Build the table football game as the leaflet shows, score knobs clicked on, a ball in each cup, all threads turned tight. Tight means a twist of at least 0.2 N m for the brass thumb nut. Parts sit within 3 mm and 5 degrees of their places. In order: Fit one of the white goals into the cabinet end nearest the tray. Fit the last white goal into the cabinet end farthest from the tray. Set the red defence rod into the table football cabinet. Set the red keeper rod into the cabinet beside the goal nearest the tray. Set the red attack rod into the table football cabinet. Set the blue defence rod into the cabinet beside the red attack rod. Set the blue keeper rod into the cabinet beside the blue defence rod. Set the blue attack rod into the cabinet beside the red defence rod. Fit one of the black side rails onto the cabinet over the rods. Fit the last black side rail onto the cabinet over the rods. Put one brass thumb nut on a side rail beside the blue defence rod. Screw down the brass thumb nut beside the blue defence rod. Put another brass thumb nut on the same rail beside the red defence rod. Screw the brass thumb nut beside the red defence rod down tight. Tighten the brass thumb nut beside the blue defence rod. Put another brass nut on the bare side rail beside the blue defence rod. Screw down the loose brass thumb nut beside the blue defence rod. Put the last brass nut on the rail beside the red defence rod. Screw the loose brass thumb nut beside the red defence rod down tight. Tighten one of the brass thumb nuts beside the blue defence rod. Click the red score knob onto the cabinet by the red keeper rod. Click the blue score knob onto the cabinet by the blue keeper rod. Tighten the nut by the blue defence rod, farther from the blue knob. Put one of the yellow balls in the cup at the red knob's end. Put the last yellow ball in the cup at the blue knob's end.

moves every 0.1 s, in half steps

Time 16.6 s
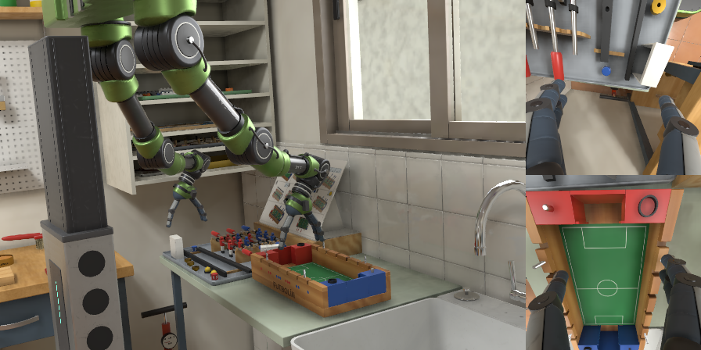C507 R523614702500600500585500553126t500425646i512574647m488574647e489532644 L418614810500600500415500447126t500575645i512426647m488426647e408541738

R499498496t500501500i500499500m500499500 L499498496
R497498500500506500500t500509500i500491500m500491500
R491496505500516500500t500512500i500488500m500488500
R486496515500532500500t500511500i500489500m500489500
R478494524500546500500t500510499i500490499m500490499 L499496498
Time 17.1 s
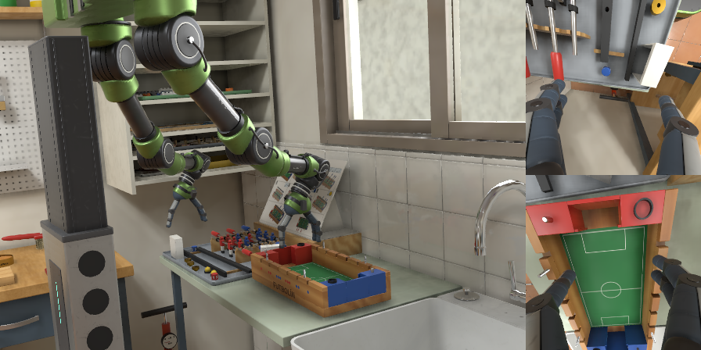C507 R522614704500600500590500543106t500438646i512561647m488561647e489532644 L418614810500600500415500447126t500575645i512426647m488426647e408541738

R473494531500560500500t500511500i500489500m500489500
R470494536502568499500t500511500i500489500m500489500
R468494540503574500500t500512500i500488500m500488500
R467494541503576500500t500511500i500489500m500489500
R466494540501576502500t500511500i500489500m500489500
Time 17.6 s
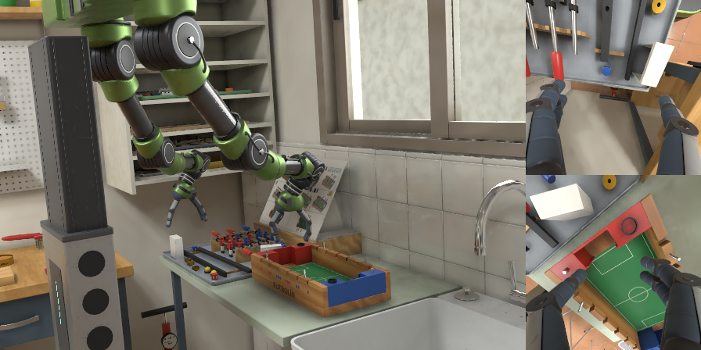C507 R515613713500600500600500492072t500455646i512544647m488544647e486535642 L418614810500600500415500447126t500575645i512426647m488426647e408540738

R466496540501576502500t500511500i500488500m500488500
R468496540501574502500t500512500i500488500m500488500
R468494540501574502500t500504499i500497499m500497499
R468494540500574500500t500515497i500488498m500488498
R468494540502576499500t500504499i500497499m500497499
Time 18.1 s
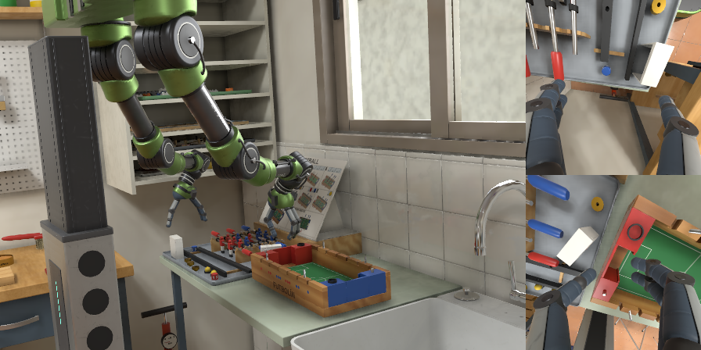C507 R509612722500600499580500440042t500470644i512530646m488530646e480540639 L418614810500600500415500447126t500575645i512426647m488426647e408540738

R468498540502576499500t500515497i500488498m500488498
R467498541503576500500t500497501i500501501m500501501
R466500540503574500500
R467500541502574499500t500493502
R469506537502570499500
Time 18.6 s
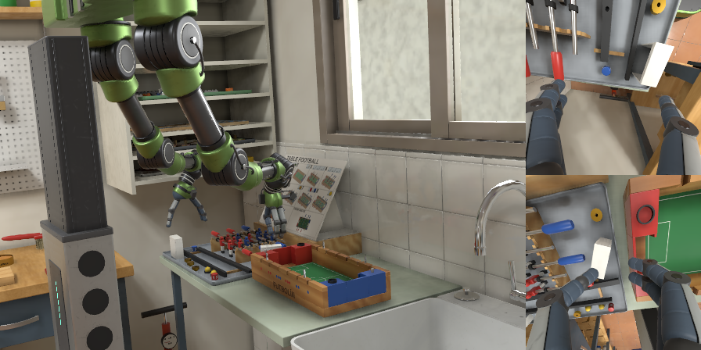C507 R502612732500600500536500407042t500470645i512529646m488529646e473544637 L418614810500600500415500447126t500575645i512426647m488426647e408540738

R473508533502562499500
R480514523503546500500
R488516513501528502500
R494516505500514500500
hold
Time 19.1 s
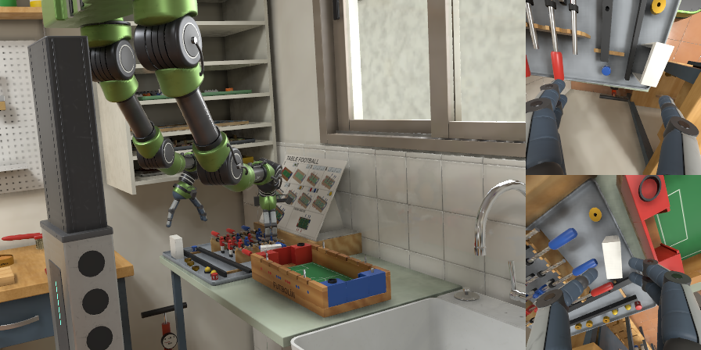C507 R499616736500600500510500400043t500469645i512529647m488529647e469544639 L418614810500600500415500447126t500575645i512426647m488426647e408540738

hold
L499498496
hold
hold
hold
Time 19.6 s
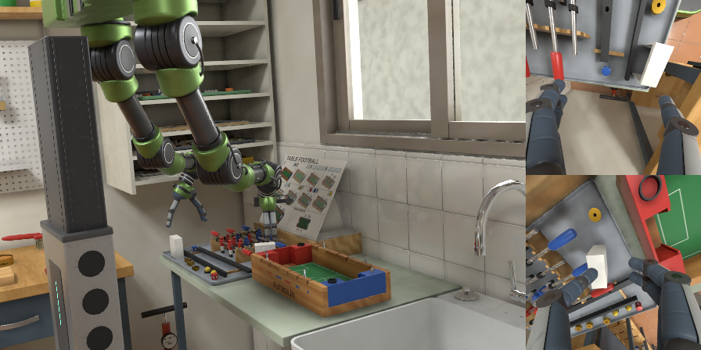C507 R499616736500600500509500400043t500469645i512529647m488529647e469544639 L418614810500600500415500447126t500575645i512426647m488426647e408540738

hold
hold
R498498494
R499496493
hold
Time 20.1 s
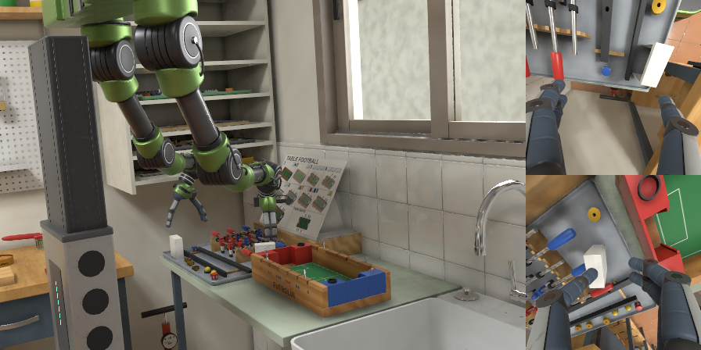C507 R499616736500600500509500400043t500469645i512529647m488529647e469544639 L418614810500600500415500447126t500575645i512426647m488426647e408540738

hold
hold
Rt500499500i500501500m500501500 L499496496500502500500t500499500i500501500m500501500
R508494488500498500500t500491500i500510500m500510500 L501496489500508500500t500491500i500509500m500509500
R520490475500494500500t500483500i500518500m500518500 L503496479500520500500t500488500i500512500m500512500
R538486455500490500500t500482500i500519500m500519500 L506494464500536500500t500489500i500511500m500511500
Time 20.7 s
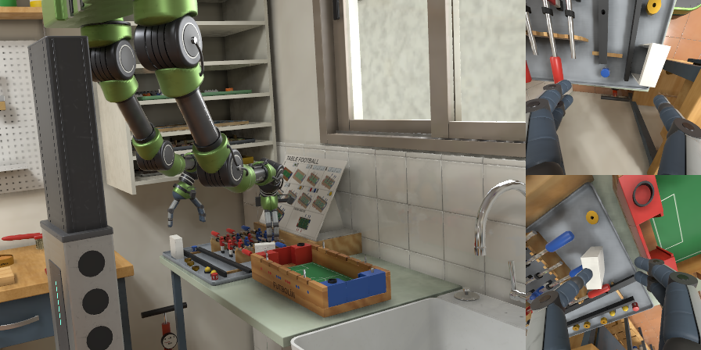C507 R501615734500600500511500401066t500458646i512541647m488541647e470545637 L418614808500600500412500453112t500565646i512436647m488436647e408542736

R553480439501486502500 L508492451500550500500t500489500i500511500m500511500
R568476423501484502500 L510492441502560499500t500489500i500511500m500511500
R576470414500480500500i500502500m500502500 L509492437502568499500t500495500i500501500m500501500
R582470409500478500500 L511492436500570500500t500491500i500506500m500506500
R584468407500478500500 L509490434501572502500t500498500i500503500m500503500
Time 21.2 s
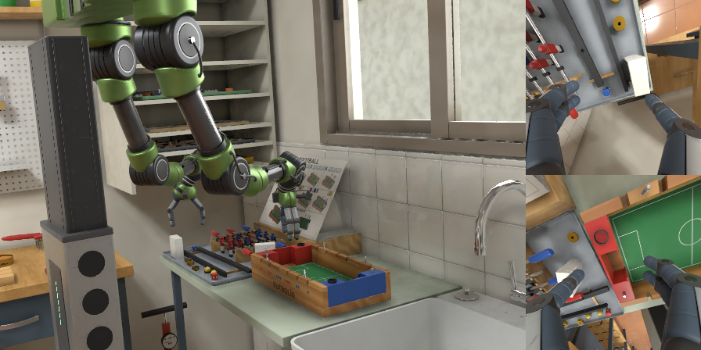C507 R516610717500600501525501403083t500449646i512550647m488550647e473549628 L421612796500600500400500498089t500553646i512446647m488446647e405552718

R584470407500478500500 L511492436501572502500t500497500
R585470409499478498500 L511492433500572500500t500496500i500503500m500503500
R584470407499478498500 L511492433500572500500t500483499i500512500m500512500
R584470407499478498500 L511492433500572500500t500497500i500503500m500503500
R585470406500480500500 L509492434500572500500t500504500i500499500m500499500
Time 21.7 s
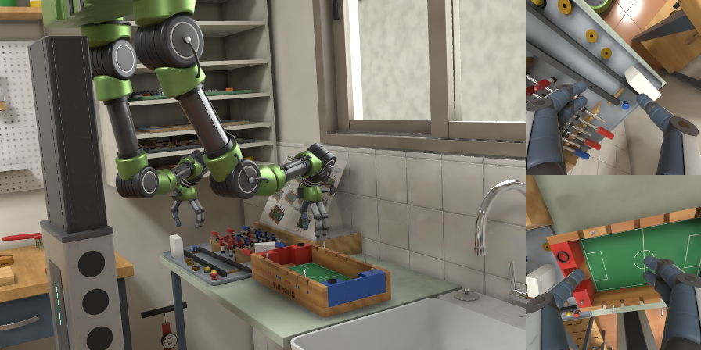C507 R535603698500600501540501408083t500449646i512550647m488550647e480550620 L423611782500600500413500550072t500544646i512454647m488454647e399558699

R587470408500480500500 L511492436500572500500t500509500
R585470409498478501500 L511492436500572500500
R581470410497478500500 L512492434500570500500
R573472419497480500500 L509492440502564499500
R562476431500484500500 L509492445502558499500
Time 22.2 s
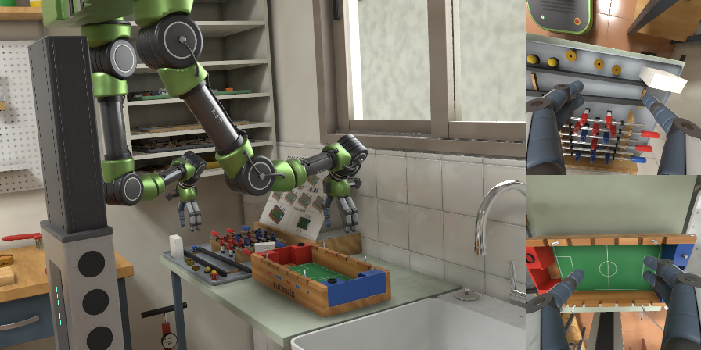C507 R552597679500600500554500416083t500449646i512550647m488550647e489547616 L426609769500600500450500586083t500551646i512450647m488450647e391560682

R547482447500488500500 L505494459502544499500
R530488464 L502496472500530500500
R516492481499496498500 L501498486499516498500
hold
hold
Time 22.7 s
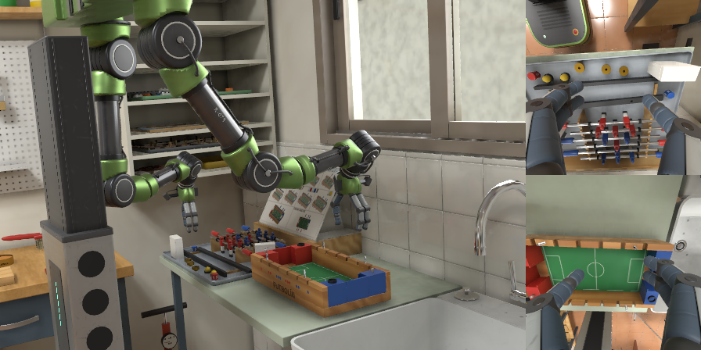C507 R558595673500600500558500418083t500449646i512550647m488550647e494545615 L427609764500600500466500594083t500551646i512450647m488450647e386560675

L499498498500500500500
hold
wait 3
L497498497
R497500500
hold
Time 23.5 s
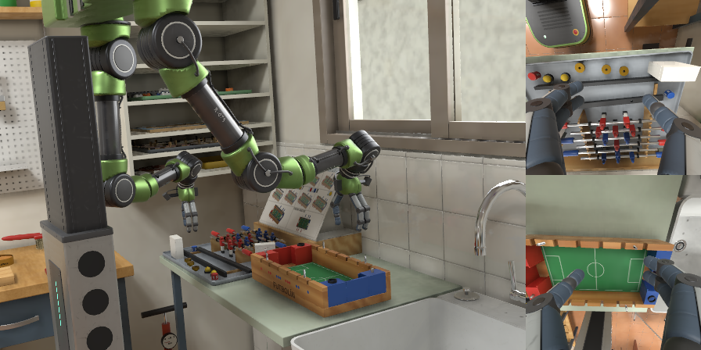C507 R558595673500600500558500418083t500449646i512550647m488550647e494545615 L427608764500600500466500594083t500551646i512450647m488450647e386560675

hold
hold
B500501501
B504509505
B511522513
B517536521
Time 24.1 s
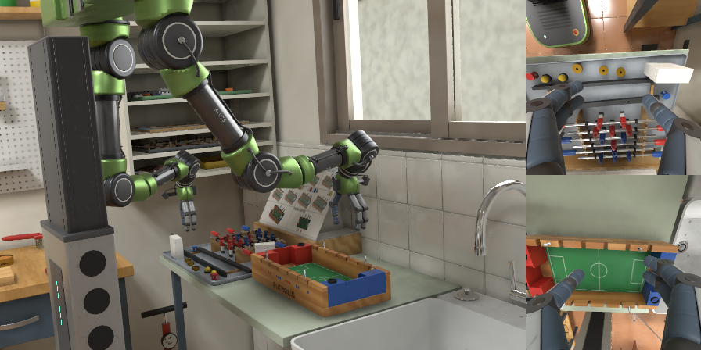C507 R557595678500600501559501419083t500449646i512550647m488550647e493545621 L424607767500600501464499593083t500551646i512450647m488450647e385560679

B520544526
L495508515 B520545527
B517538523
B510524514
hold
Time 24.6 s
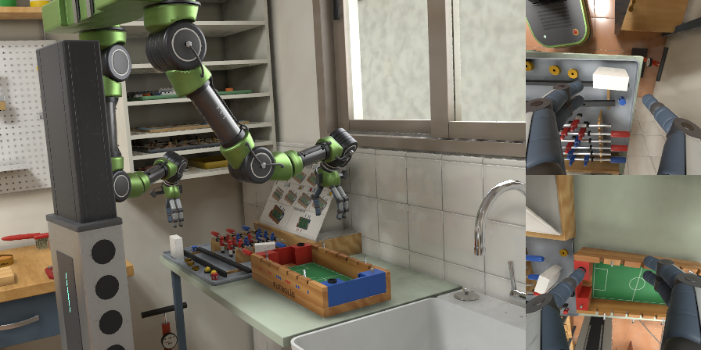C507 R547596718501600499566499425083t500449646i512550647m488550647e490546650 L408610795500600499457501590083t500551646i512450647m488450647e377560699

hold
hold
R502500496501500502500
R497500515
hold
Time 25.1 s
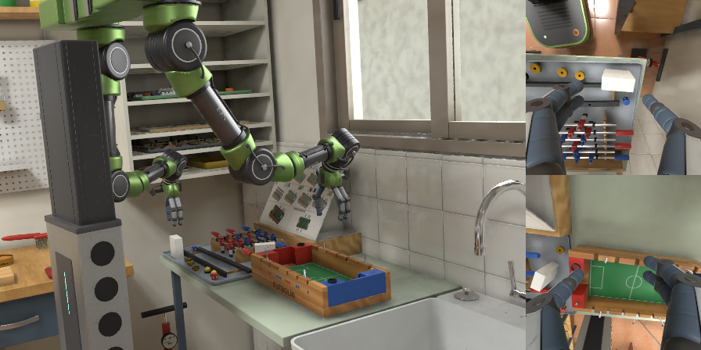C507 R549596712500600501565501424083t500449646i512550647m488550647e490545649 L409608789500600501457499590083t500551646i512450647m488450647e377560698

hold
hold
hold
hold
hold
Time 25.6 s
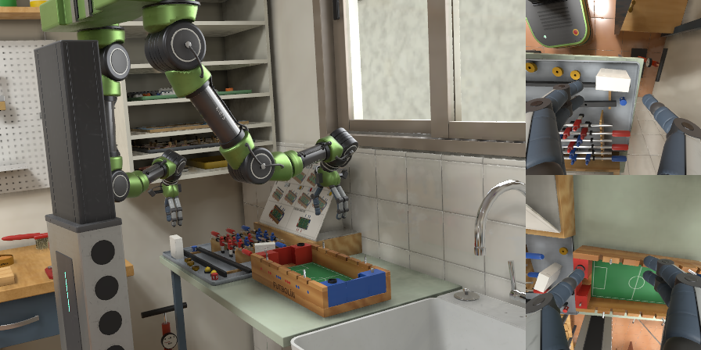C507 R548595714500600500566500425083t500449646i512550647m488550647e490545650 L408608791500600500457500590083t500551646i512450647m488450647e377560698

hold
R507502489499496496500 L501510504
R514506473499492493500 L500520506
R527510445497484487500 L501532504
R540514424496478483500 L503536503
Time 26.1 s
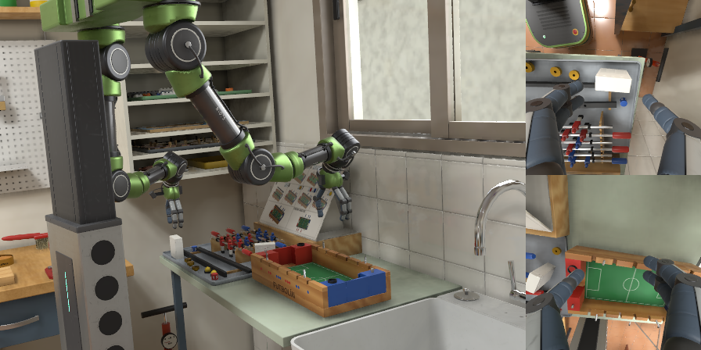C507 R550597710504600500569497427083t500449646i512550647m488550647e490546648 L409611792500600500457500590083t500551646i512450647m488450647e377560699

R553518405497472479500 L503532500
R561524393498466476500 L502524499
R564526387498464473500 L500514497
R564524387498464473500
R564524387499464472500
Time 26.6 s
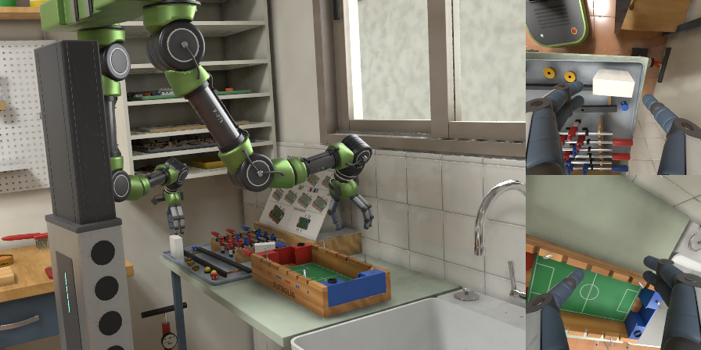C507 R564602688521598501582483446083t500449646i512550647m488550647e489549639 L409616792500600500457500590083t500551646i512450647m488450647e377560699

R563524389501464473500
R558522398502466475500
R548520412502470477500
R536512435501478483500
R525508455501484489500
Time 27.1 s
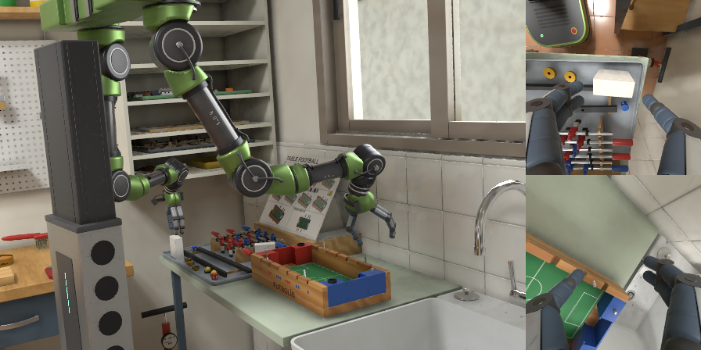C507 R576606668537592510589468466083t500449646i512550647m488550647e489551631 L409616792500600500457500590083t500551646i512450647m488450647e377560699

R512504474
hold
hold
R497498500
hold
hold
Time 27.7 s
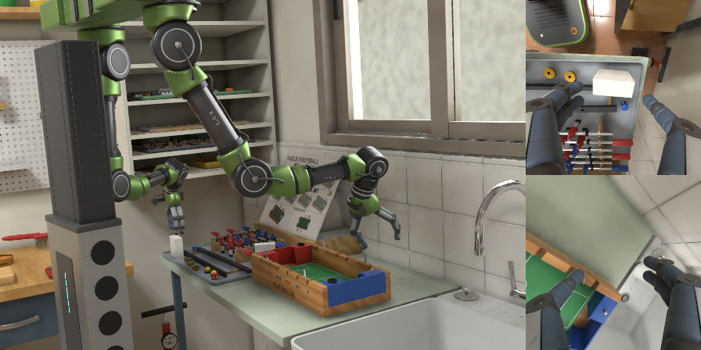C507 R578607665539592512589466469083t500449646i512550647m488550647e489551630 L409616792500600500457500590083t500551646i512450647m488450647e377560699

hold
R498498501 L498500501
hold
hold
L497500500
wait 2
L497508500
L497518500
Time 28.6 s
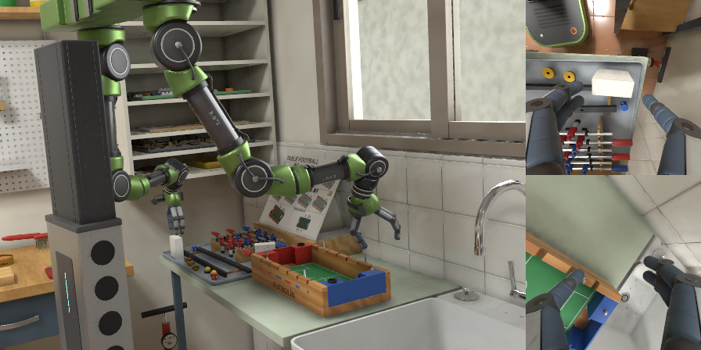C507 R578607665539592512589466469083t500449646i512550647m488550647e489551631 L409617793500600500457500590083t500551646i512450647m488450647e377560700

L496532498
L496540498
L497538500
L497528500
L497516500
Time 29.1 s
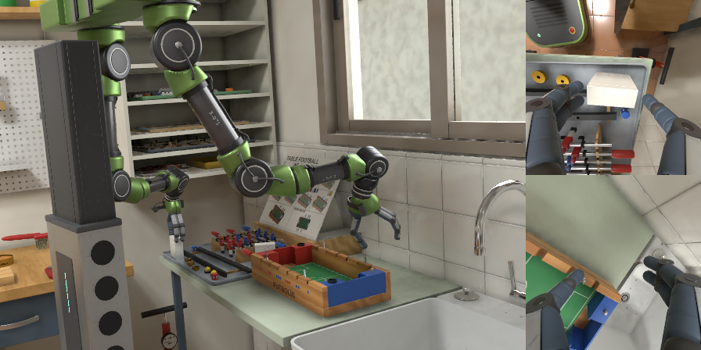C507 R578607665539592511589466469083t500449646i512550647m488550647e489551631 L409624793500600500457500590083t500551646i512450647m488450647e378560700

hold
hold
Lt500496500i500503500m500503500
Lt500489500i500511500m500511500
Lt500488500
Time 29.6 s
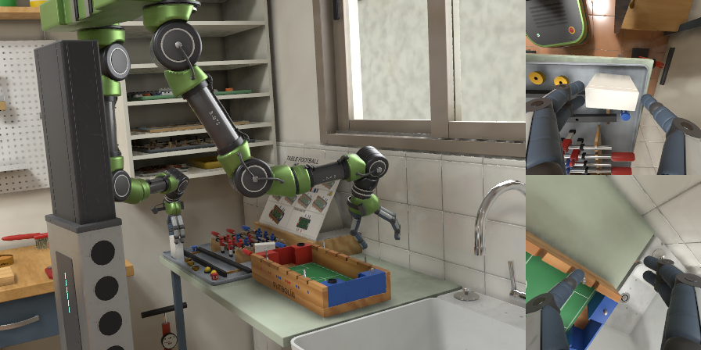C507 R578607665539592512589466469083t500449646i512550647m488550647e489551630 L409625793500600500457500590076t500547646i512454647m488454647e378560700

Lt500490500i500511500m500511500
Lt500495499i500503499m500503499
Lt500486498i500509499m500509499
Lt500478496i500516498m500516498
Lt500478496i500517498m500517498
Lt500477495i500520497m500520497
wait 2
L499484498
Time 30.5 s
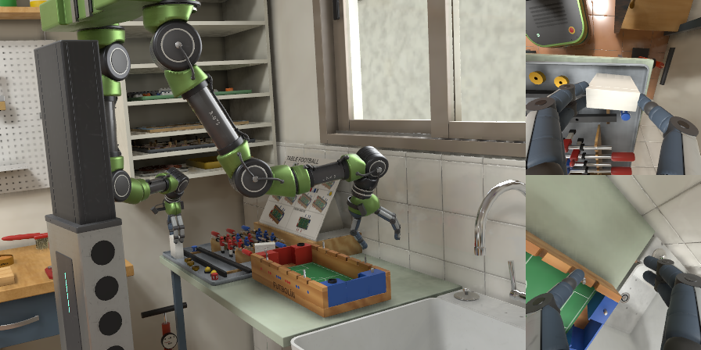C507 R578607665539592511589466469083t500449646i512550647m488550647e489551630 L409625793500600500457500590064t500540645i512459647m488459647e378560700

L502466496500502500500
L517446486500508500500
L533436471502516499500
L558434453502526499500
R499498498 L579440438503536497500
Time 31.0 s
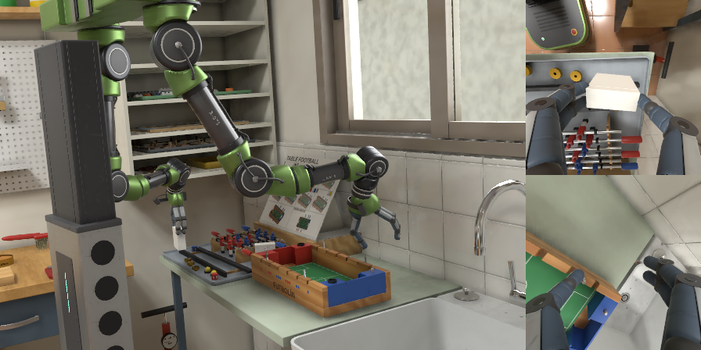C507 R578607665539592511589466469083t500449646i512550647m488550647e489551630 L414615789500600501464499593064t500540645i512459647m488459647e376560697

L592450429502542496500
L597458425502544496500
L600466423502546496500
L598472421502546496500
L601474421500546494500
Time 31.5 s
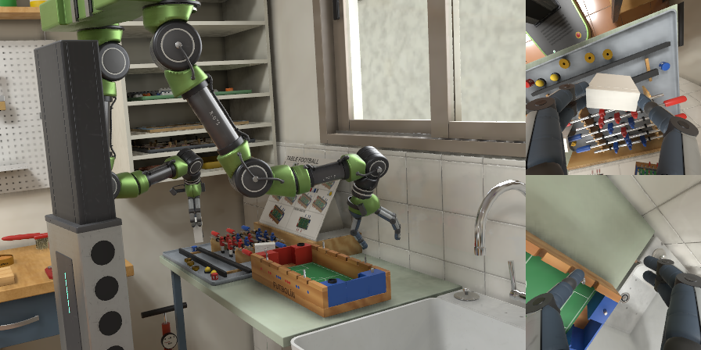C507 R578607665539592511589466469083t500449646i512550647m488550647e489550631 L435606773502600503496497600064t500540645i512459647m488459647e370559697

L601476421500546494500
L601478421500546494500
L601480421500548494500
L603480420500548494500
L604480422499548493500
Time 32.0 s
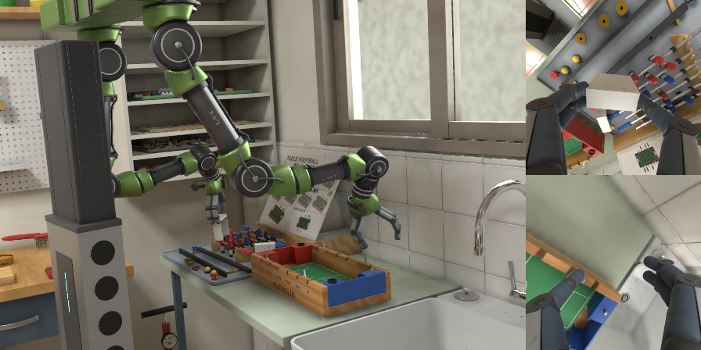C507 R578607665539592511589466469083t500449646i512550647m488550647e489550631 L457601756506600502530496595064t500540645i512459647m488459647e371559702

L604480422499546493500
L601482421498546494500
L601482421499546496500
L601484421499548496500
L603484423498548494500
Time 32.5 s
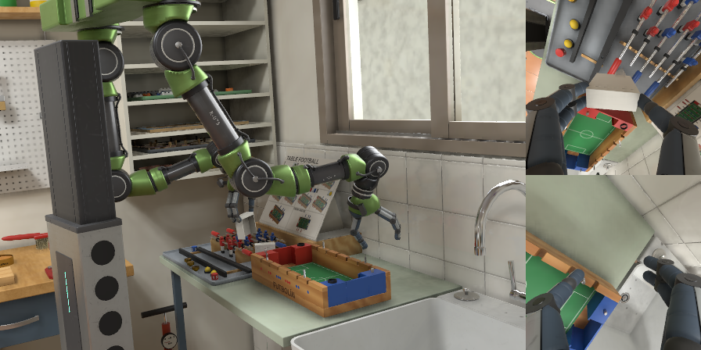C507 R578607665539592511589466469083t500449646i512550647m488550647e489551631 L480597739510600500561494579064t500540645i512459647m488459647e381560707

L601488421498548494500
L600492423498546494500
L597498425498544494500
L583510437498538494500
L565520450496530495500
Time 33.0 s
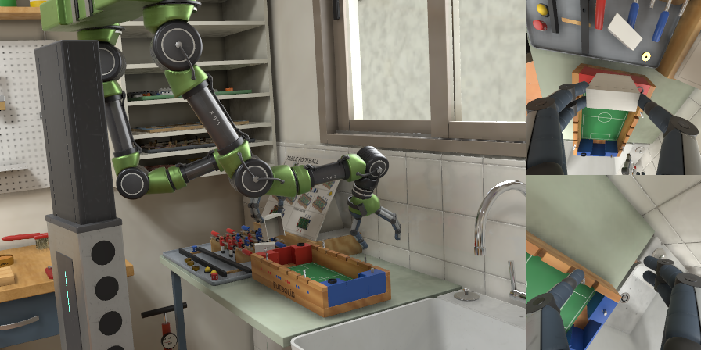C507 R578607665538592511589466469083t500449646i512550647m488550647e489551630 L502597723512599495584493554064t500540645i512459647m488459647e396559708

L538526470497518497500
L515526487
L502518496
hold
hold
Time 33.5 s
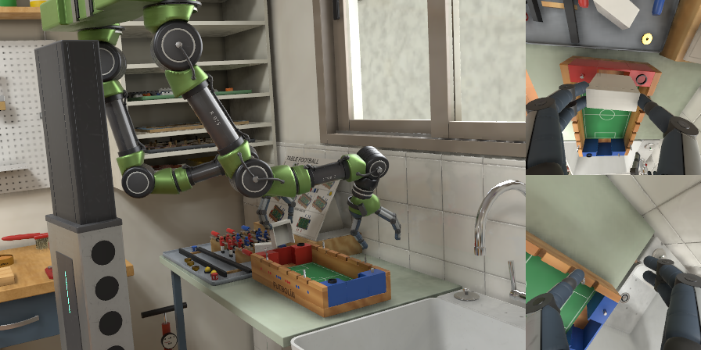C507 R578607665538592512589466469083t500449646i512550647m488550647e489551630 L507601719512599493588493548064t500540645i512459647m488459647e399558708

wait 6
L496498501
hold
hold
L497502503500502500500
L498506504
